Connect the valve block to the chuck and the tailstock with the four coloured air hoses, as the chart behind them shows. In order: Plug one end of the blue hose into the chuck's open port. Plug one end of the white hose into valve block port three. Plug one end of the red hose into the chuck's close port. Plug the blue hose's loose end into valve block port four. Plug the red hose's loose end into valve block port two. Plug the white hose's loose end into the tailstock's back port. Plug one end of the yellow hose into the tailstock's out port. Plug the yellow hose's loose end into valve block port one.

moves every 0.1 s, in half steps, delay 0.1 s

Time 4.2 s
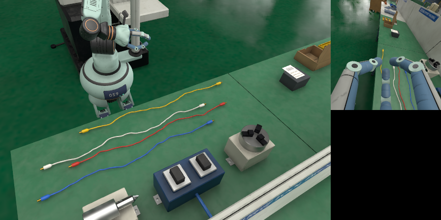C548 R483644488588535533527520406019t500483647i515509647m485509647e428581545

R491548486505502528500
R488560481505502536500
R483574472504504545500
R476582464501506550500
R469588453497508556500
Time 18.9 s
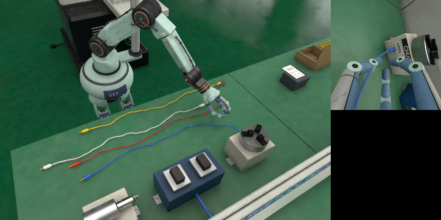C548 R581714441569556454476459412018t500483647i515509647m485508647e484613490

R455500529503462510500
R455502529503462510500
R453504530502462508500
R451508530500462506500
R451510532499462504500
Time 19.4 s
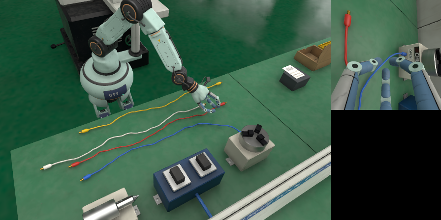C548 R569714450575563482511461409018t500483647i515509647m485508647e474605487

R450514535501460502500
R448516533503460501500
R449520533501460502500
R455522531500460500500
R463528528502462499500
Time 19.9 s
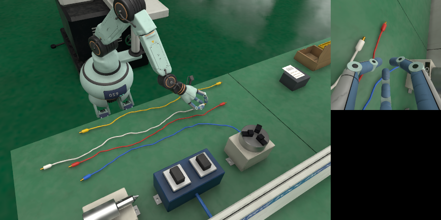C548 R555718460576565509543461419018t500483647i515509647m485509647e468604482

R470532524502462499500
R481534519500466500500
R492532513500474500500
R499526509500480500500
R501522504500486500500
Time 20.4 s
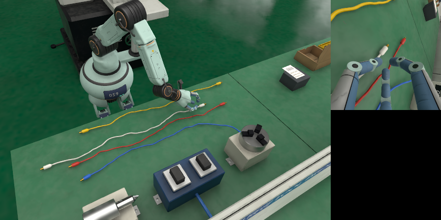C548 R548726466569564533566461436018t500483647i515509647m485509647e470610475

hold
hold
R500500500
hold
R503500501
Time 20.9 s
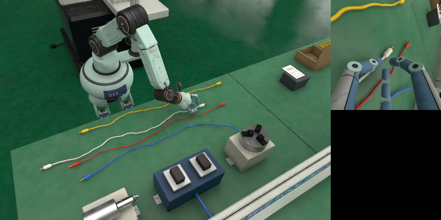C548 R548729467567564537570461440018t500483647i515509647m485509647e472613473

R510502505
R518508511501498497500
R525514513503498497500
R526516515
R521516512501500497500
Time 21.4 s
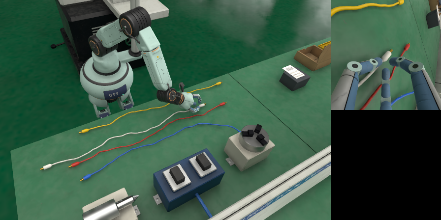C548 R552731469568563539570461440018t500483647i515509647m485509647e474615473

R513516508
R508514504
R505510503t500505500i496497500m505497500
R503508501
R500508500t500505500i496497500m505497500
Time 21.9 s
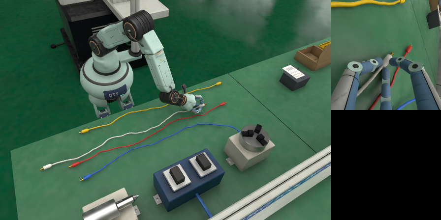C548 R555734471568562539570461440015t500485647i514508647m486508647e478619473

R499508498t500505500i495497500m506497500
R500508500t500499500i495498500m501499499
R500508500t500499500i497499500m500499499
Rt500505498i492496496m508494495
Rt500506498i491495495m510493495
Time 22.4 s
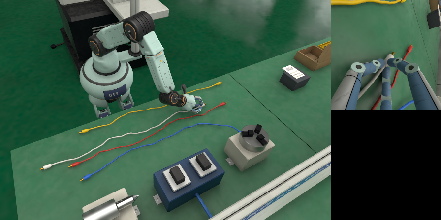C548 R555735471569561539569460440008t500489646i510507648m489508647e478620473

Rt500506498
R501500502
R501492502
R502480499
R500472500
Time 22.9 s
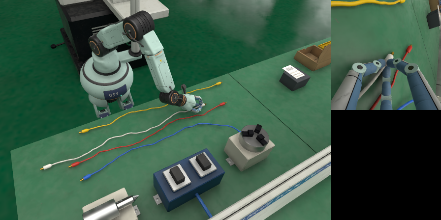C548 R555734471568562539570461440004t500490646i508505646m491507647e478619473

R500472500
R500476500
R500486500
hold
hold
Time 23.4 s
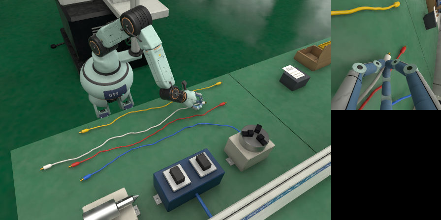C548 R555728471568562539570461440002t500491646i505504645m491507647e475615475

hold
R498476501502508499500
R498448501501516497500
R493422498501522497500
R489404493501530497500
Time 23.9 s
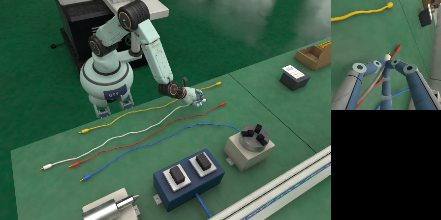C548 R555721471572561533564460434002t500491646i505504645m491507647e473610478

R484402484501534497500
R481410479503534495500
R476420472502536493500
R472430465500536494500
R466444458500534494500
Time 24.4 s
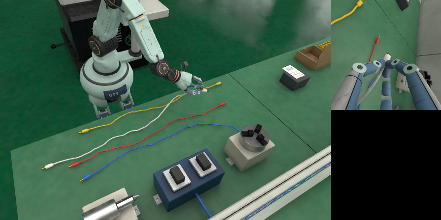C548 R550696464581558509538459417002t500491646i505504645m491507647e457593491

R462454451502536493500
R458468446502536493500
R454478439500534492500
R449490432498534492500
R445498425498536492500
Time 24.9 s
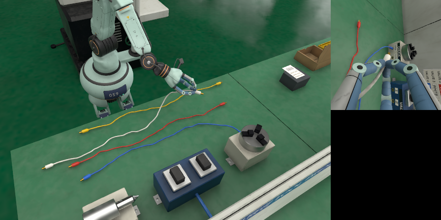C548 R538686449584552482506458409002t500491646i505504645m491507647e445587498

R442510422497534490500
R443518419495532491500
R445524419495532491500
R445528419495532491500
R447536418496532493500
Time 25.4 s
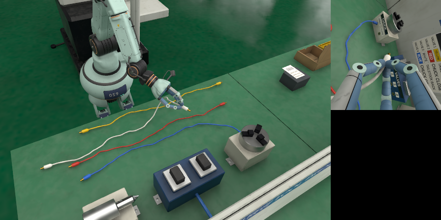C548 R522690427578544455475456414002t500491646i505504645m491507647e445588493

R453540418496532493500
R460548418494532494500
R465554421494532495500
R472560423494530495500
R479568425494530495500
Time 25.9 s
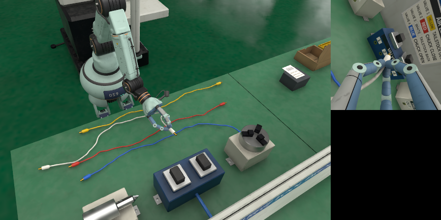C548 R510702404564537433449455427002t500491646i505504645m491507647e451597478

R490576428497528497500
R500580435497526497500
R507572450497520499500
R512562465497516499500
R512546477499512498500
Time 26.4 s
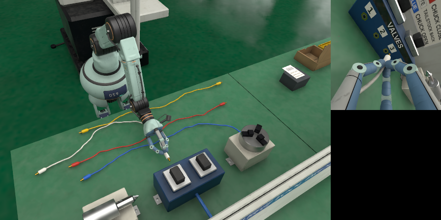C548 R507722386547534419433454442002t500491646i505503645m491507647e461616462

R510532486500506500500
R506516492
hold
hold
hold
R506498494497496499500
